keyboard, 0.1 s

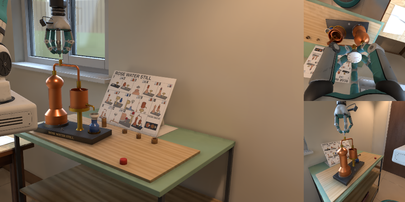R -407 99 1363, 0 100 0, -23 0 97, 35, tips 0 -25 146, 23 -8 146, 15 21 147, -15 21 147, -24 -8 146. Base. Camera 492, 1 23 97, 100 -3 0

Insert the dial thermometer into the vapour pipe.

> d1 f2 w1 x15
